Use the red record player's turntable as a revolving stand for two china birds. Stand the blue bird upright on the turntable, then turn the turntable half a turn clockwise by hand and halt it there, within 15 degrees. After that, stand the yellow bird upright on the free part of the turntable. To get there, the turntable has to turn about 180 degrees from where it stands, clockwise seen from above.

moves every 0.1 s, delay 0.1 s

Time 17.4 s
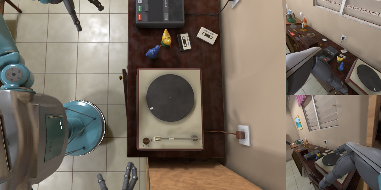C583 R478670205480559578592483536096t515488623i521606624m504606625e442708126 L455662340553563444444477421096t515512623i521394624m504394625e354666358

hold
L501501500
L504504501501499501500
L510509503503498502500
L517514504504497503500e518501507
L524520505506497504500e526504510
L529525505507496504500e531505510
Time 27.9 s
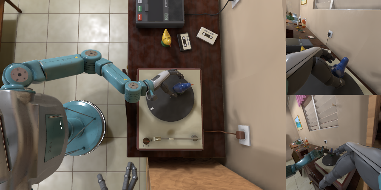C583 R478670205480559578592483536096t515488623i521606624m504606625e442708126 L539711287580552470465499406072t515497624i521410625m504410625e441720318

L475465494499509503500t500491500i500508500m500508500e500487516
L479470478499512504500t500488500i500512500m500512500
L479481464500515504500t500489500i500512500m500512500
L477492457499516505500t500501500i500501500m501500500
L475501455499516505500t500496500i500503500m500501500
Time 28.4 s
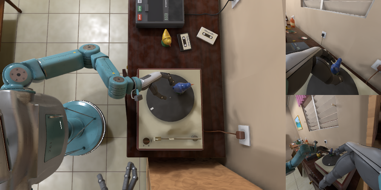C583 R478670205480559578592483536096t515488623i521606624m504606625e442708126 L526699274567556452445495417049t515486625i521422625m504422625e443716320

L476508457499516504500t499500500i500503500m500503500e501505492
L480522463499514504500t500496500i500505500e495510496
L485533472499512504500t500496500m500505500
L491537483499510503500t500494499i500503499m500501499
L496535491500507502500t501487498i500508499m500503499
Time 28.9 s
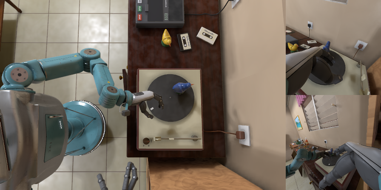C583 R478670205480559578592483536096t515488623i521606624m504606625e442708126 L516711256550560437427490432042t515482624i521426625m504425625e439722318

L498527497t500499500i500501500m500501500
L499519499t500495500i500503500m500503500
L500510500t499505501i500495501m500499501
hold
hold
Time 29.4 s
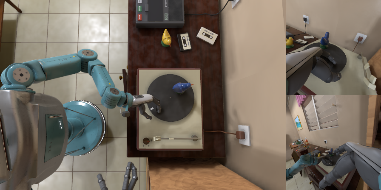C583 R478670205480559578592483536096t515488623i521606624m504606625e442708126 L515720255548560436425489434037t515479624i521427626m504426625e435727319

Li500499500
hold
L500500500
L500501500
L500502500
L500502500
L500502500
L499502500
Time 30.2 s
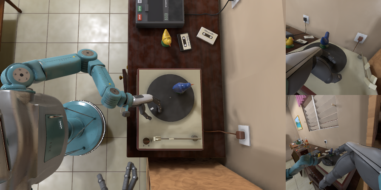C583 R478670205480559578592483536096t515488623i521606624m504606625e442708126 L515720255548560436425489434040t515481624i521426626m504426626e435727319

L497502503
L495501506
L492501511500498500500
L491502515
L491502520500497500500
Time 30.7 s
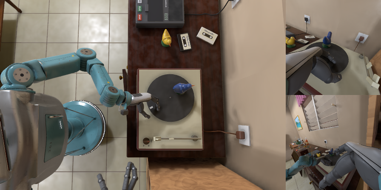C583 R478670205480559578592483536096t515488623i521606624m504606625e442708126 L512721258549560437427489433040t515481624i521426626m504426625e432728323

L492502525500497501500m500499500
L495502529500496501500
L500502533500496500500
L508502535500496500500m499497501
L515502535500496501500m499496501
